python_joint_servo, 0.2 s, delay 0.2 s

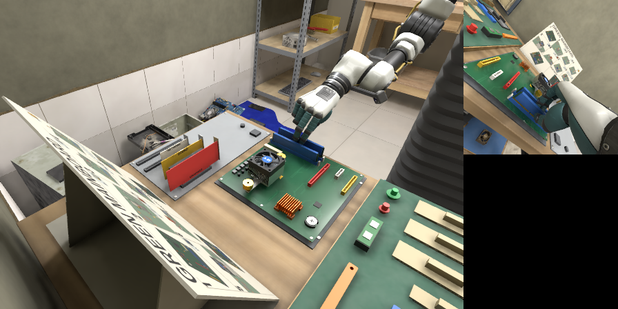R joints 16 13 68 -5 -25 5, 590 -381 35, 36 -24 -90, 93 -1 37, 4, tips 15 36 123, 23 56 126, 6 56 125, -10 43 56, -22 42 51. Torso joints 440. Base. Camera 1159 -178 441, -63 -47 -62, -60 80 1
arm.servo_j([0.277, 0.224, 1.188, -0.081, -0.445, 0.083])
arm.gripper.move(0.004)
arm.move_thumb(0.015, 0.036, 0.123)
arm.move_index(0.023, 0.056, 0.126)
arm.move_middle(0.006, 0.056, 0.125)
arm.move_ring(-0.010, 0.043, 0.056)
arm.move_little(-0.022, 0.042, 0.051)
torso.move(0.440)
base.move(0.000, 0.000, 0.000)

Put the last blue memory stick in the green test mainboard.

arm.servo_j([0.310, 0.227, 1.239, -0.041, -0.609, 0.038])
arm.gripper.move(0.011)
arm.move_thumb(0.015, 0.034, 0.123)
arm.move_index(0.023, 0.059, 0.125)
arm.move_middle(0.005, 0.059, 0.125)
arm.move_ring(-0.010, 0.042, 0.058)
arm.move_little(-0.022, 0.041, 0.052)
